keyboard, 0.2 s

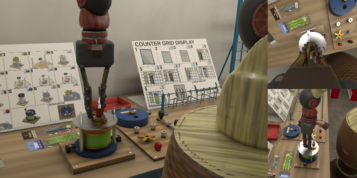R -97 250 675, -1 100 0, 97 1 23, 16. Camera 385, 1 28 96, 100 -2 0

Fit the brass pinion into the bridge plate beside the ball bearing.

> r1 z15
